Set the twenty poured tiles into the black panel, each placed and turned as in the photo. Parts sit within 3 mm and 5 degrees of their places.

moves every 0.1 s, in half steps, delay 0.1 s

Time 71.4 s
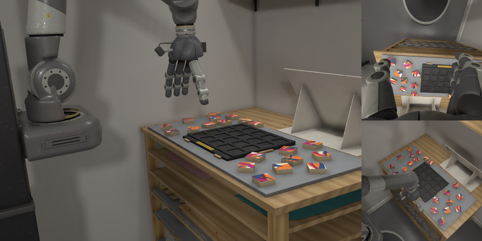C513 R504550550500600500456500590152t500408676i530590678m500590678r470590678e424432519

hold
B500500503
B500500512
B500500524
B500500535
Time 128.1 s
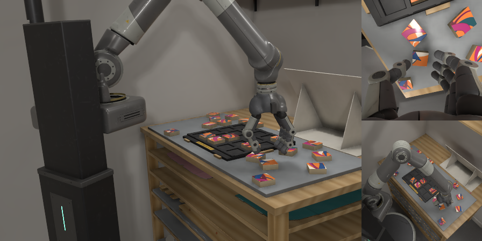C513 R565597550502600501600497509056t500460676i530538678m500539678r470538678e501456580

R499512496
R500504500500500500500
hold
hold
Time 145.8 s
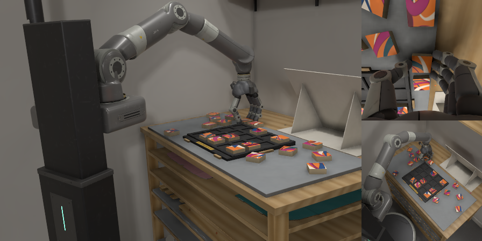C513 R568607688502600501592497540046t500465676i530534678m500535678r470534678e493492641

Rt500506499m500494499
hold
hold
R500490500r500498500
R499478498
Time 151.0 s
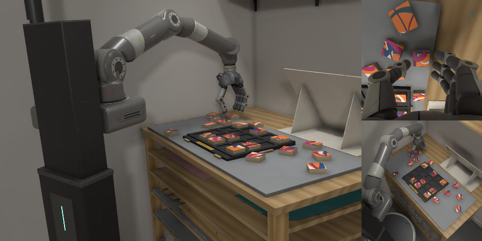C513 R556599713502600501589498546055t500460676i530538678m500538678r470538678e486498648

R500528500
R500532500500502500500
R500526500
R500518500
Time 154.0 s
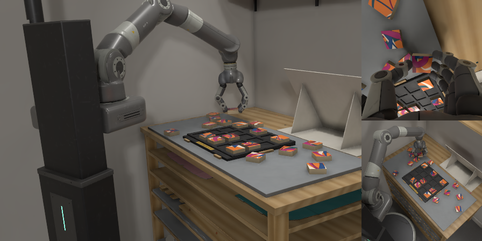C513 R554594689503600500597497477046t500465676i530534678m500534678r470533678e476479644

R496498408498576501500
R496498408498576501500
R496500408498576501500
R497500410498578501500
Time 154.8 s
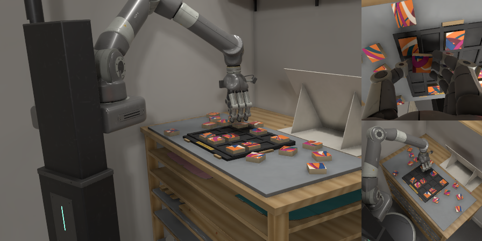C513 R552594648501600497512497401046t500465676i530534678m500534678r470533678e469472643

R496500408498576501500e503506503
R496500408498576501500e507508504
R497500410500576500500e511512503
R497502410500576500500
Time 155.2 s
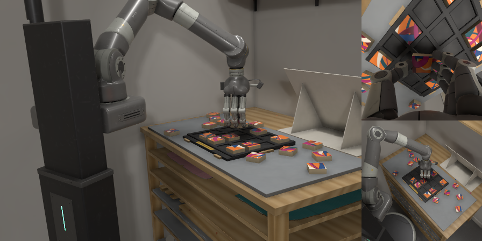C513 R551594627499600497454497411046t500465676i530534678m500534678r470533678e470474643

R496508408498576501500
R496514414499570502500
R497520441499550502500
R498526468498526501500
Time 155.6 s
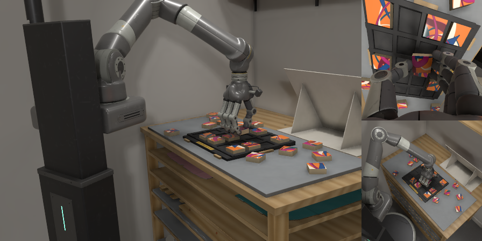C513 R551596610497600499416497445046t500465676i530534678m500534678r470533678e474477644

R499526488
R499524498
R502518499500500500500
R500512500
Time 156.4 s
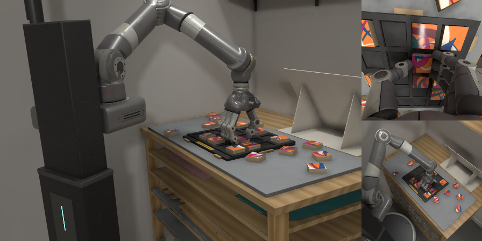C513 R550604606496600498410496456046t500465676i530534678m500534678r470533678e478483645

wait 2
Rt500503500i500499500m500497500r500499500
Rt500501500i500499500m500499500r500499500
Rt500498500i500502500m500502500r500502500
Rt500497500i500503500m500503500r500503500
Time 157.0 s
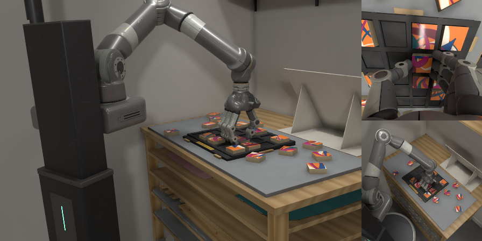C513 R550604605496600498410496456047t500464676i530534678m500535678r470533678e478483645

hold
Ri500501500m500501500r500501500
R500494500
R500484500
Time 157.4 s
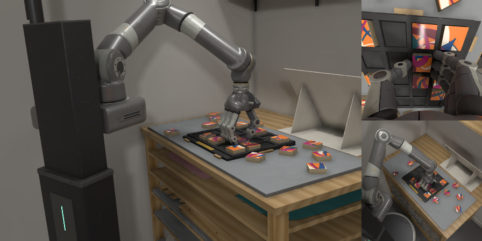C513 R550604605496600498410496456052t500462676i530536678m500537678r470536678e478483645

R500472494t500497500i500502500m500502500r500503500
R502462485500496500500
R506464461500486500500
R514476428500474500500
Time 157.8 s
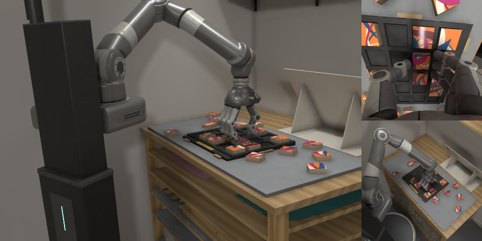C513 R551598604497600498411496455054t500460676i530537678m500538678r470537678e477479643

R519488406502466499500i500501500
R518494398502464499500
R519500400500466500500
R517506402500466500500
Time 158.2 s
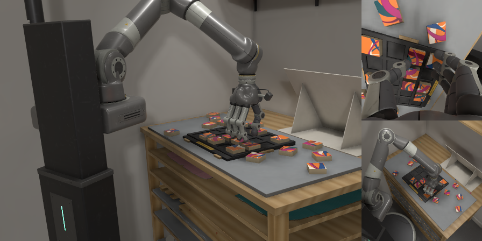C513 R554594585498600499424497435056t500459676i530538678m500539678r470538678e486472632

R516512419499472498500
R509516450499482498500
R503518479
R501514496
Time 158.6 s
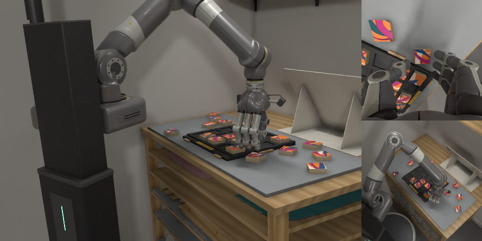C513 R557598567498600499440498420056t500459676i530538678m500539678r470539678e497471620

R502508499
hold
hold
hold
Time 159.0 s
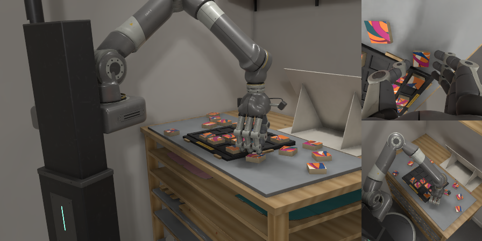C513 R558599567498600498440498420056t500459676i530538678m500539678r470539678e498472620

R501514502
R501530502
R500532500
R499526498
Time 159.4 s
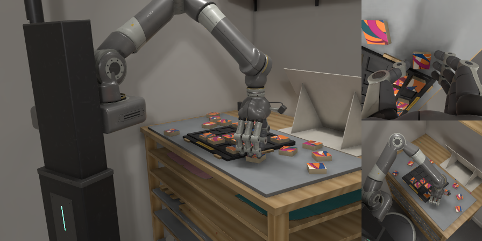C513 R558604567498600498440497420056t500459676i530538678m500539678r470539678e500475620

R498518501
R498510501
R500504500
hold
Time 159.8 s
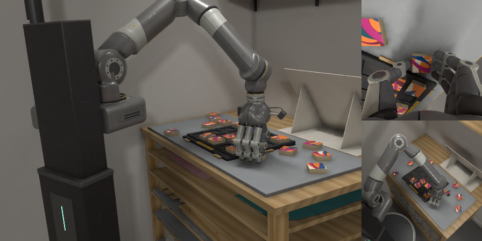C513 R558607567498600498440497420056t500459676i530538678m500539678r470539678e501476620

hold
Rt500505500i500496500m500495500r500496500
Ri500495500m500494500
Rt500506499r500496500
Ri500496500m500496499r500496500
Ri500499500m500498499r500499500
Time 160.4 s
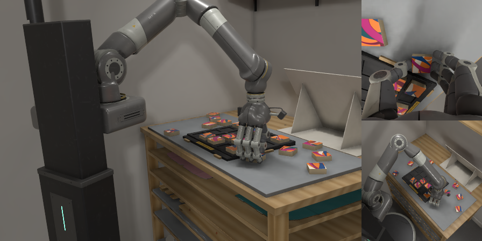C513 R558607567498600498440498420048t500463676i530534678m500534678r470535678e501476620

Rt500505499i500499500m500497499r500499500
Rt500506499r500499500
Ri500499500m500496500r500498500
Rm500495499
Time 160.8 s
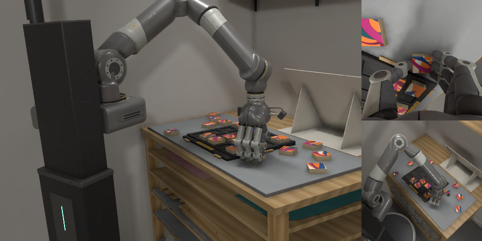C513 R558607567498600498440498420046t500465676i530533678m500534678r470534678e501476620

Ri500498499m500494499r500497499
Rt500505499
R500498500
R500490500
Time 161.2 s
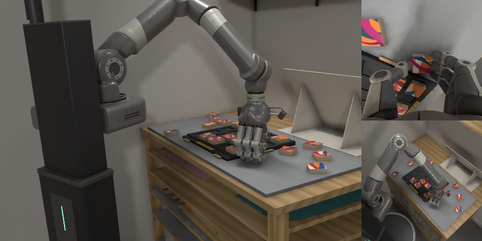C513 R558607567498600498440497420046t500465676i530532677m500534678r470534678e501476620

R501478502
R501468512
R501462527500504500500
R506462562498512501500
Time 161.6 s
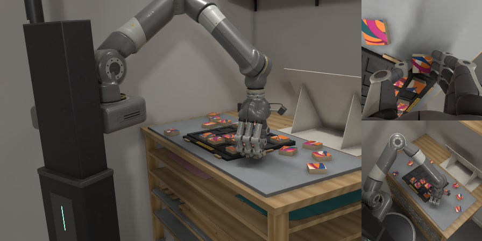C513 R558601569499600498440498420046t500465676i530532677m500534678r470534678e497473622

R510466599499516502500
R510476615501518502500
R512486615500518500500
R511494613500518500500
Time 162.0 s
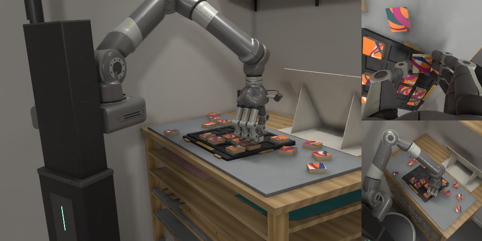C513 R560595590498600498430497429046t500465676i530532677m500534678r470534677e486474634

R512498615501518502500
R512500615501518502500
R511502613500518500500
R511500613500518500500
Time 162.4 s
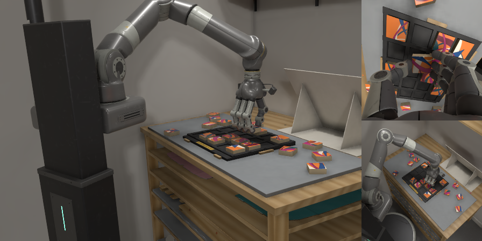C513 R563594616497600497420496440046t500465676i530532677m500534678r470534677e479482644

R511500613500518500500
R511506613502518499500
R510514607502516501500
R507522575502512501500
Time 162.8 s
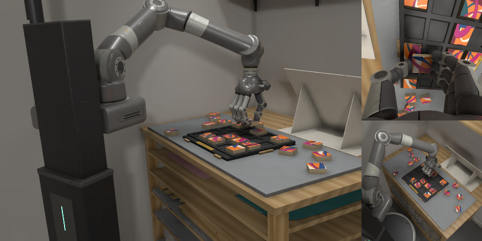C513 R565595641496600497412495452046t500465676i530532677m500534678r470534677e476491651

R503528536502506499500
R503526512
R501522504
R499518498
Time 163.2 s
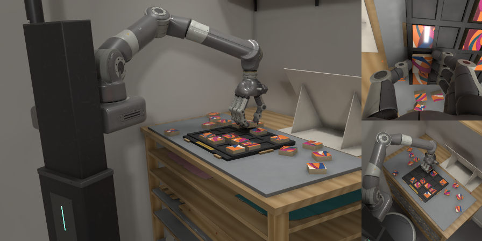C513 R566600649496600498411495456046t500465676i530532677m500534678r470534677e477495652

R499514498
R500508500
R500504500
hold
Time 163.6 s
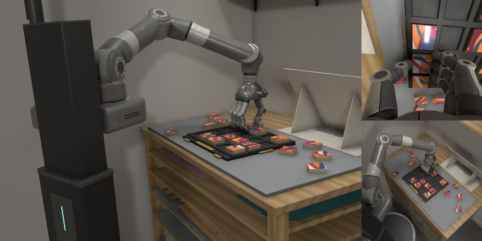C513 R566604649496600498411495455046t500465676i530532677m500534678r470534677e477497652

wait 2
Rt500503499m500497499r500499500
Rt500501500i500499500m500499500r500499500
Rt500498500i500502500m500502500r500502500
Rt500498500i500503500m500503500r500503500
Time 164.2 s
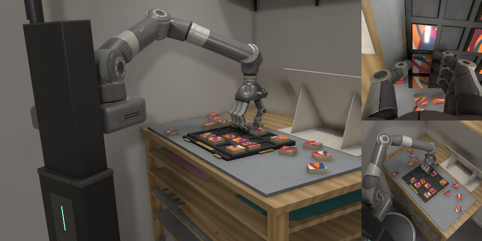C513 R566604649496600498411496455047t500464676i530532677m500535678r470534678e477497652

Rt500498500m500502500
Rr500501500
R500494500
R500484500t500499500i500501500e494498502
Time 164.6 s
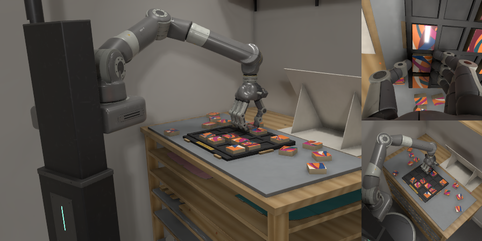C513 R566604649496600498411496455051t500462676i530535677m500537678r470536678e477497652

R501472502500496500500t500497500i500503501m500502500r500502500
R502464506500490500500
R508464514500472500500
R513474526500446500500
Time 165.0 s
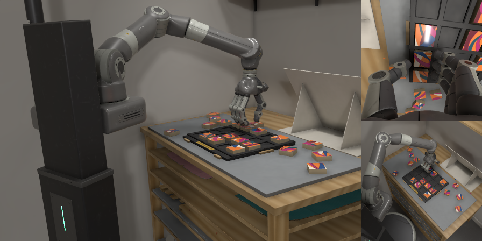C513 R567596651496600498416496446055t500460676i530537678m500538678r470538678e476493651

R517486535500430500500i500501500
R518496537500424500500
R518500537502424499500
R518500537502424499500
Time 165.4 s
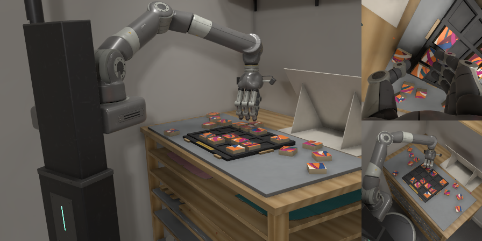C513 R571594659498600497459496409055t500460676i530538678m500538678r470538678e481490648

R518498537501424498500
R518500537502424499500
R518502537502426499500
R518506537502426499500
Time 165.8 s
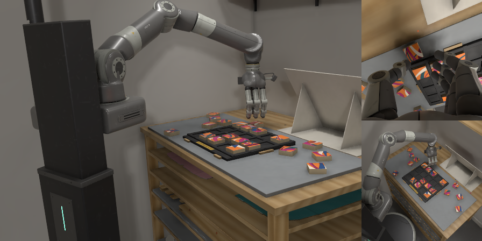C513 R574594666500600497511497401055t500460676i530538678m500538678r470538678e484490645

R512510530502438499500
R507518519502464499500
R504520507502484499500
R502516501
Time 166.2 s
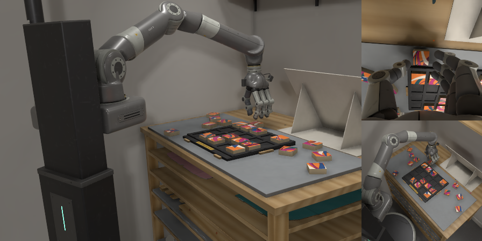C513 R577598672501600498547497412055t500460676i530538678m500538678r470538678e489492643

R500508500
hold
hold
hold
R500514500
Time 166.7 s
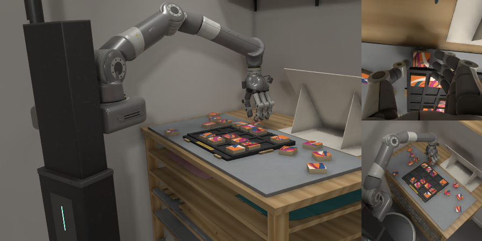C513 R577599672501600498548498412055t500460676i530538678m500538678r470538678e490493643

R500530500
R500532500
R500526500
R500518500
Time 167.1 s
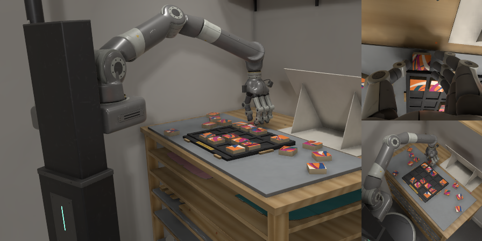C513 R577605672501600498548498412055t500460676i530538678m500538678r470538678e491496644

R500512500
hold
hold
hold
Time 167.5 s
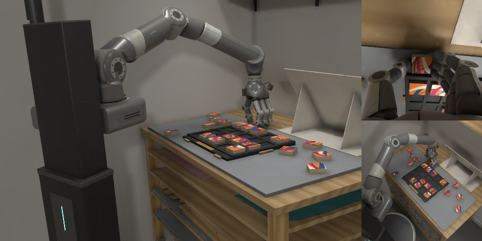C513 R577607672501600498548498412055t500460676i530538678m500538678r470538678e491497644

Rt500505500i500495500m500495500r500496500
hold
Ri500495500m500495500r500496500
Rt500501500i500499500m500499500r500500501
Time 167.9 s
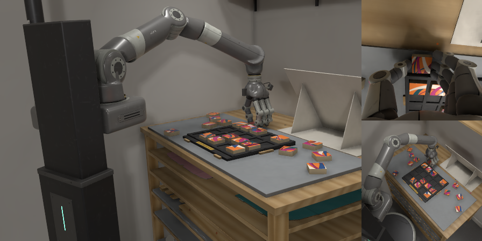C513 R577607672501600498548498412048t500463676i530534678m500535678r470535678e491497644

Rt500502499i500499499m500498499r500499500
Rt500505499i500498499m500497499r500498500
hold
Rt500506499i500498500m500496499
Ri500498500r500497499
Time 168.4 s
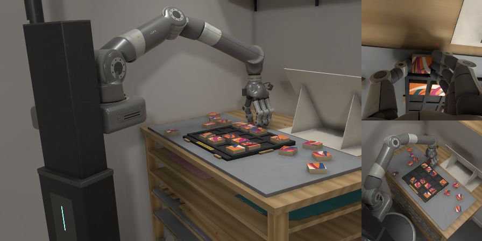C513 R577607672501600498548498412046t500465675i530532677m500534678r470534678e491497644

Rm500495499
hold
R500494500
R500484500
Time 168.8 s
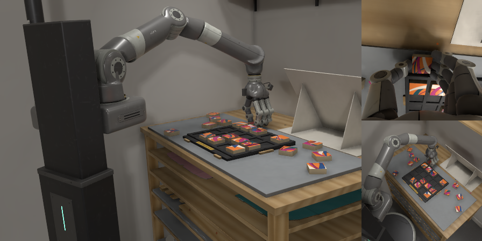C513 R577607672501600498548498412046t500465675i530531678m500534678r470534678e491497644

R501472496498504501500
R501464487498510501500e488484501
R501462467500528500500e485476500
R504462437500554500500
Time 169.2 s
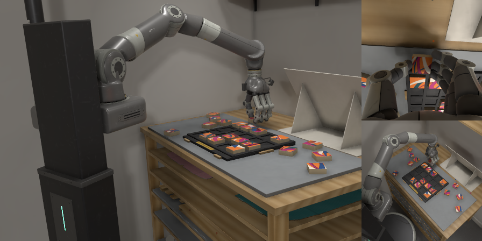C513 R577600670501600497542497409046t500465675i530531678m500534678r470534678e490494644

R507470417500572500500
R506480414500576500500
R506490414498576501500
R506496414498576501500
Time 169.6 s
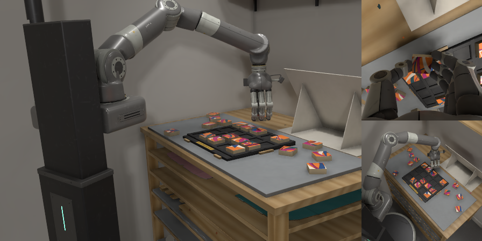C513 R578594650500600498481498402046t500465675i530531678m500534678r470534678e487488642

R506500414500574500500
R506500414500574500500
R506504414498574501500
R504512414499574502500
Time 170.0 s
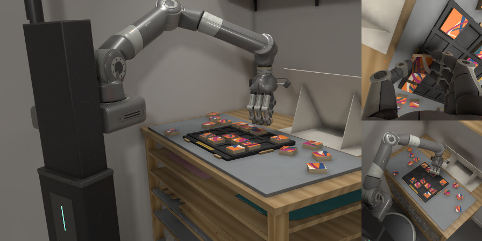C513 R580595630499600498430498429046t500465675i530531678m500534678r470534678e489489641

R504518431498562501500
R503524458498536501500e510528506
R501526481500516500500
R500526494
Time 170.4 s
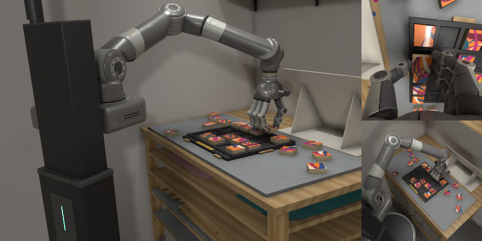C513 R580599620497600499411497455046t500465675i530531678m500534678r470534678e492493641

R499520498
R498516501
R500510500
R500506500
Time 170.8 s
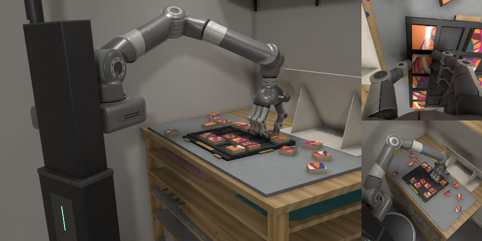C513 R580603619497600499410497456046t500465675i530531678m500534678r470534678e493496642

R500504500
hold
hold
Rt500504500m500497500r500498500
Rt500501500m500499500r500499500
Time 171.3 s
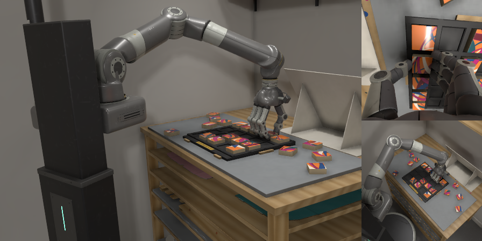C513 R580604619498600499411497455046t500465676i530531678m500534678r470534678e493497642

Rt500499500i500501500m500501500r500501500
Rt500498500i500503500m500502500r500502500
hold
Ri500502500
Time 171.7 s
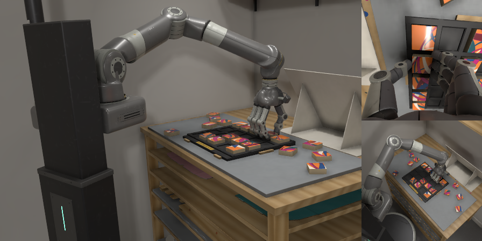C513 R580604619498600499411497455050t500463676i530533678m500536678r470535678e493497642

R500498500i500502500
R500488500t500499500i500502500
R499478498t500497500i500504500m500502500r500502500
R501466489500498500500
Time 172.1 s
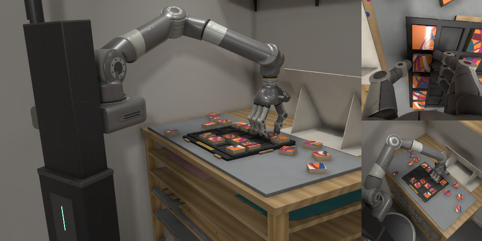C513 R580601619498600499411497455051t500462676i530536678m500537678r470536678e493495642

R505462474500492500500t500497500r500502500
R511468441500480500500
R515480409501468502500r500501500
R520490395501464502500
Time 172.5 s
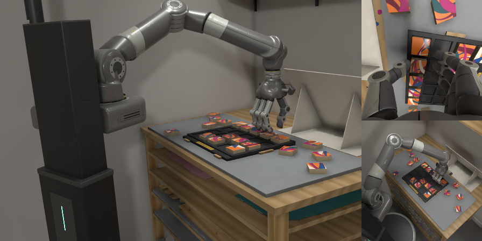C513 R582595607498600499418497442055t500460676i530538678m500538678r470538678e497488635

R521498393500464500500
R520504395500464500500
R519506400500466500500
R512514429500476500500
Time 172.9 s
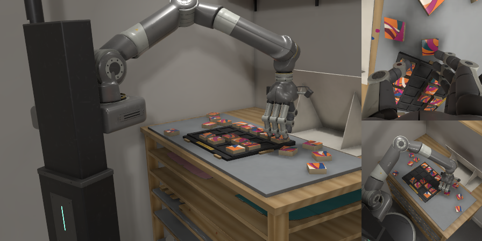C513 R586595586498600498435497424055t500460676i530538678m500538678r470538678e504485625

R505520465499488498500
R501518489
R499512498
hold
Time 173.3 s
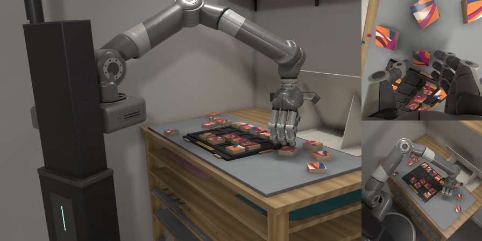C513 R588599578498600498442497419055t500460676i530538678m500538678r470538678e509486619

hold
hold
R500500500
R500502500
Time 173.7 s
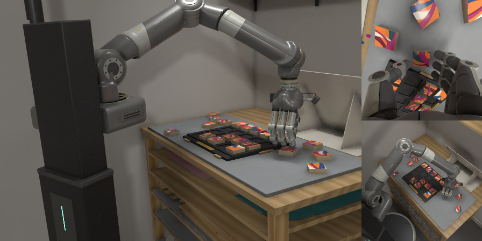C513 R588599578499600498442497419055t500460676i530538678m500538678r470538678e509486619

R500514500
R500528500
R500532500
R500526500
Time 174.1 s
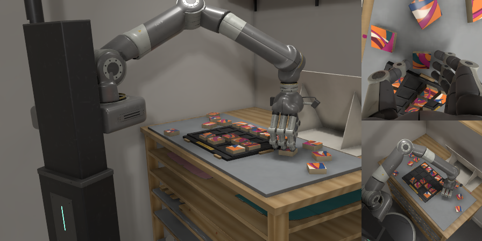C513 R588604578498600498442497419055t500460676i530538678m500538678r470538678e511489619

R500518500
R500510500
R500504500
hold
